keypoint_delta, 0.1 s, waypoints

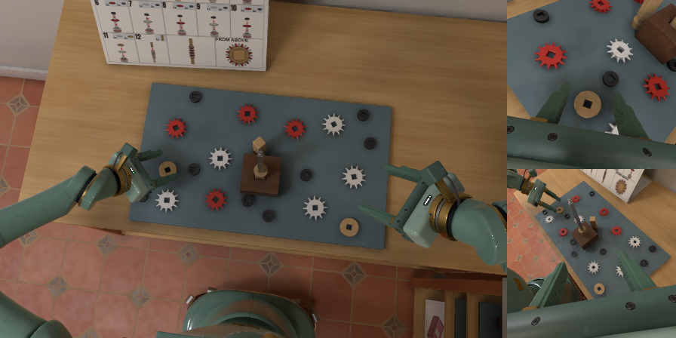R 199 768 135, -55 74 40, 57 -1 82, 70. L -234 1065 247, 59 71 39, 55 -1 -83, 59. Base. Camera 1125, -2 98 22, 100 2 0

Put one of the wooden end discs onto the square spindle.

R500500501 L500502500501499501500499501 B500500500
